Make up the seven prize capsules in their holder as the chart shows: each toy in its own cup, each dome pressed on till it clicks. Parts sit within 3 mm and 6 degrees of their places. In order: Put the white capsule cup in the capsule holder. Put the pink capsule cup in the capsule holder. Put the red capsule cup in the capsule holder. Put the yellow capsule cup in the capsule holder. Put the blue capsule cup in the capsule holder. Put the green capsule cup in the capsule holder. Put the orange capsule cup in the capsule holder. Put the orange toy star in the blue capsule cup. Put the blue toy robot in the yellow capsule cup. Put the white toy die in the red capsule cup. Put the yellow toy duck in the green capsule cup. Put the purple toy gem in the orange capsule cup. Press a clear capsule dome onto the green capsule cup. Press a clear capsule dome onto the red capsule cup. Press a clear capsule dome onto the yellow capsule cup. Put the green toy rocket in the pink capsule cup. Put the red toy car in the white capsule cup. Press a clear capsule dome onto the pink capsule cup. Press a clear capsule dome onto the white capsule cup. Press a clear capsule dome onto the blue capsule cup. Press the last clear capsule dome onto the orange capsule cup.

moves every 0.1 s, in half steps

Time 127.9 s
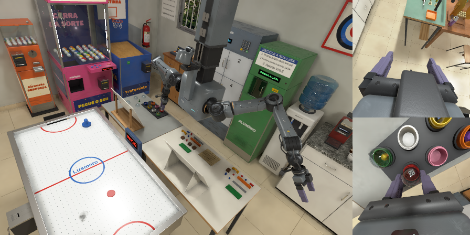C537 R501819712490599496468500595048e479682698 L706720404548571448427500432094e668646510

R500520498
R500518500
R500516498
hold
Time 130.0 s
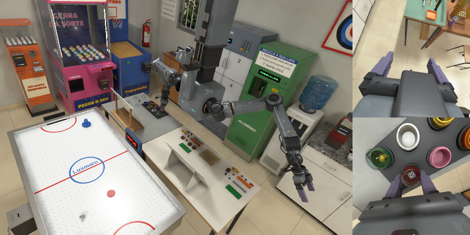C537 R500821712490599496468500595048e479685698 L706720404548571448427500432094e668646510

R502488500
R500490500
hold
hold
hold
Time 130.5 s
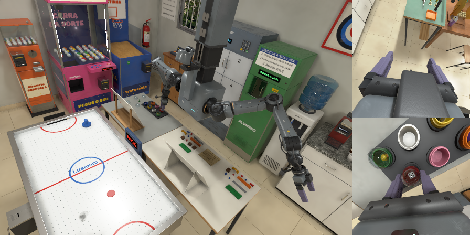C537 R501820712490599496468500595048e479683698 L706720404548571448427500432094e668646510

R500508502
R498514502
hold
R500502500
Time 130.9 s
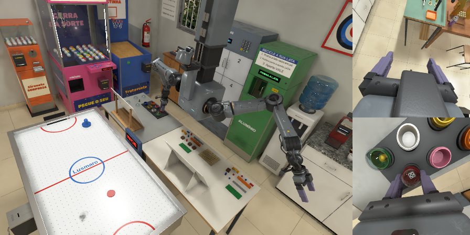C537 R500822712490599496468500595048e479685698 L706720404548571448427500432094e668646510

hold
hold
R500500500500500500520
hold
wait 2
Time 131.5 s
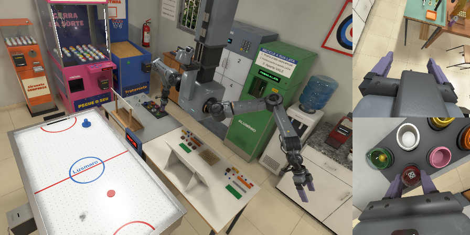C537 R500822712490599496468500595056e479685698 L706720404548571448427500432094e668646510

hold
hold
R500486500
R500458500e500460498
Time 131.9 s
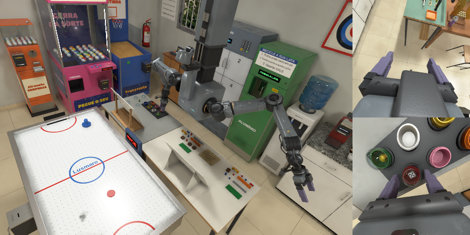C537 R500820712490599496468500595068e479683698 L706720403548571448427500432094e668646510

R487442506
R463442511500500498500
R436460514501500496500
R415484521501500496500
